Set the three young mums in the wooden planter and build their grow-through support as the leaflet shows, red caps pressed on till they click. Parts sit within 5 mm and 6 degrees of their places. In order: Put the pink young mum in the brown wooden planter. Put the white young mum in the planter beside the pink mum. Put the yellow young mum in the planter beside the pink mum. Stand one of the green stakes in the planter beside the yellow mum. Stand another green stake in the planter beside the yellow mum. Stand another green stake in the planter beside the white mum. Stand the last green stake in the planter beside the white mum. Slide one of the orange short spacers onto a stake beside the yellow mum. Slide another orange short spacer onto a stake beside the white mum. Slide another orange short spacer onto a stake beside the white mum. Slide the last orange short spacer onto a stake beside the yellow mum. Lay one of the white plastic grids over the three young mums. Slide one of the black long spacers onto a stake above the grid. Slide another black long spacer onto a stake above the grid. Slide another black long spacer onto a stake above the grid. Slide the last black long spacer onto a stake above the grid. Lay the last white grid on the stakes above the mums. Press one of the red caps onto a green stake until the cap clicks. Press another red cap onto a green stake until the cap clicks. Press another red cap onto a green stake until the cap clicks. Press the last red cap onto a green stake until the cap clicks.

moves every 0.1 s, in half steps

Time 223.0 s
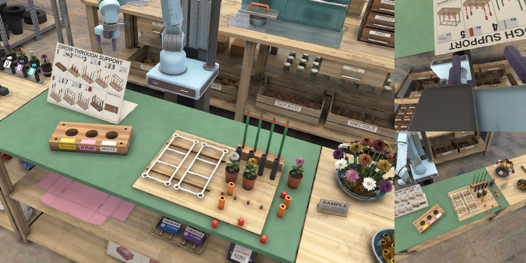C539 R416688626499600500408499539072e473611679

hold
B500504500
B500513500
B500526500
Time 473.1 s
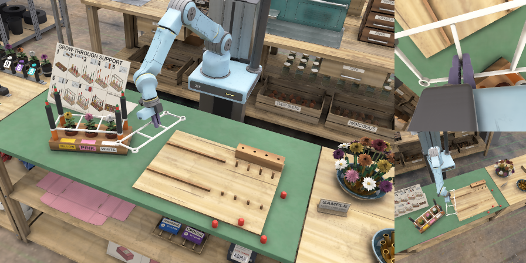C539 R473733551526594476437498423005e493635614

R508396500502508500500
R506396501503512503500
R506396501505516505500e552450522
R504394501507516506500
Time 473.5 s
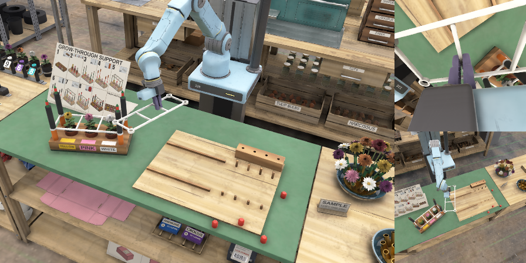C539 R474711551521595477429498430005e503623620

R502394502508514508500
R496396507510514509500
R494398507510514509500
R488398509510514509500
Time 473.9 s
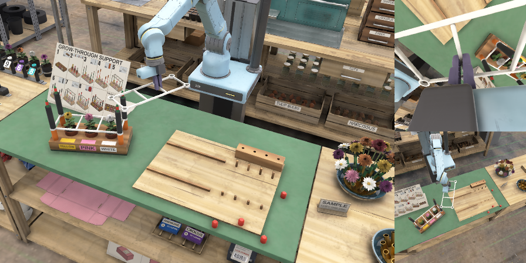C539 R473688552513598482422498437005e511615625

R478400514509514506500
R465410519507516504500
R449426525505518503500
R429450531505520503500
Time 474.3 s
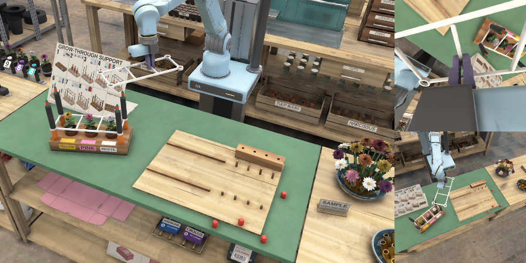C539 R464669557507599485415499448005e512613628

R416478536504524501500
R406506534500528500500
R403526531498530500500e459524491
R406540526498530500500
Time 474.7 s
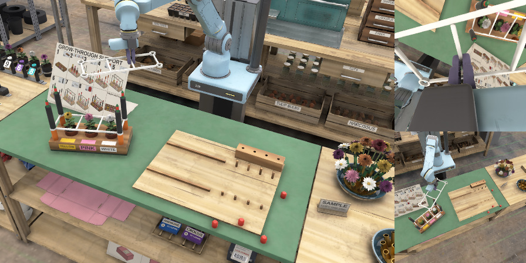C539 R444671564504599485405499468005e503617628

R408550516498532500500
R410556506496532499500
R415562497496532499500
R420566482498530502500
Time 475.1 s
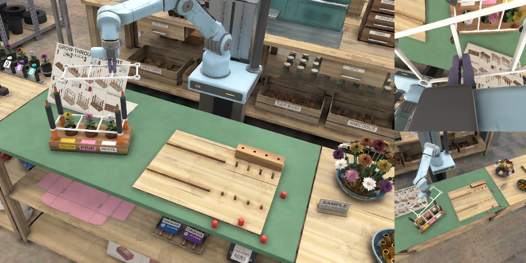C539 R425684565501598482400500491005e492627623

R425568470500528502500
R436564465502520500500
R446558465500512500500
R464540471500506502500
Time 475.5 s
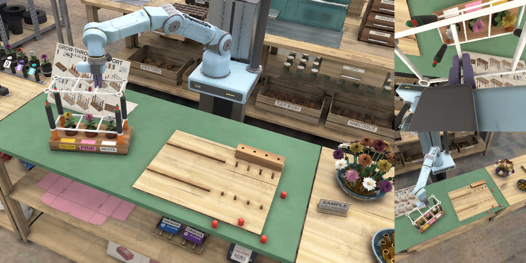C539 R412697558499598483400499504005e479645616

R479522483
R494510492500500500500
R498504498
hold
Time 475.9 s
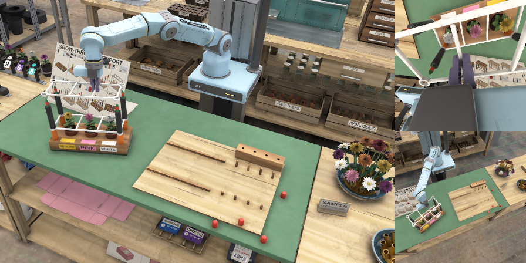C539 R410699556498598483400499504005e476651615

hold
hold
R500508500
R500518500500500502500
R500526500
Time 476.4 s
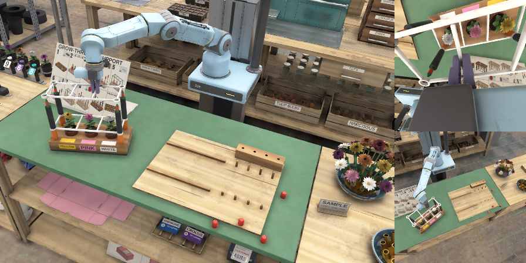C539 R410702557498598483400499504005e476651615

R502526500502500502500
R500528500
R500528500
R500530500
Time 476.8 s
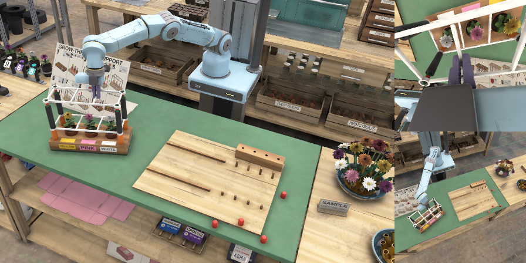C539 R410708557497599483400498504005e477651614

R500532500
R500526500
R500518500500500500510
R500508500500500500506
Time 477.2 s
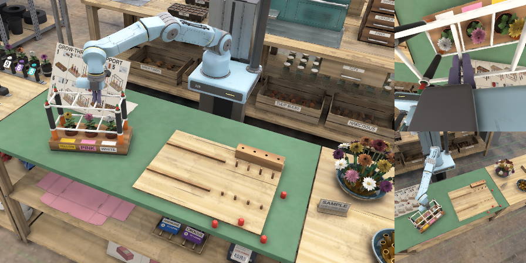C539 R410713557497599483400498504007e477652613

R500502500
hold
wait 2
R504486501
R507472504
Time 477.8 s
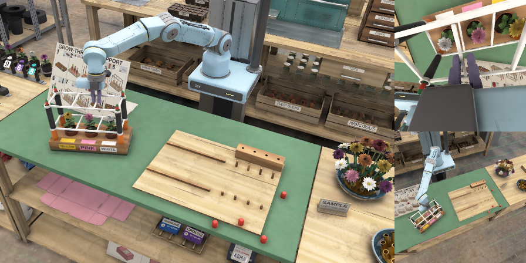C539 R410712557497599483400498504012e477652613

R508452508
R512440509
R532442503502504500500
R557458494504510499525
